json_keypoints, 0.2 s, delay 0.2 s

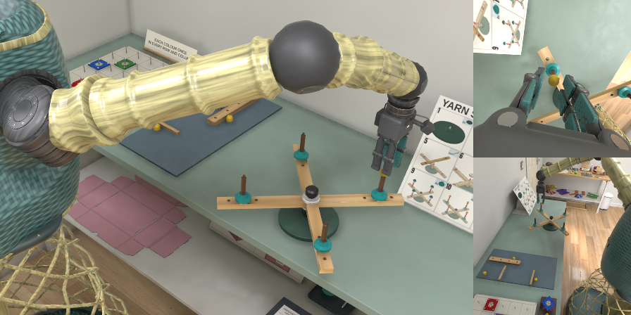R 802 -481 192, -3 2 -100, -97 -22 2, 35. Base. Camera -237 -1224 1109, 49 63 -60, 80 -60 2
{"arm": {"points": [804.8, -482.5, 312.0, 828.5, -474.4, 191.4, 774.9, -486.7, 192.6]}, "base": [0.0, 0.0, 0.000]}

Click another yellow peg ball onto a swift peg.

{"arm": {"points": [816.5, -410.1, 348.6, 840.1, -402.2, 228.0, 786.4, -414.5, 229.3]}}
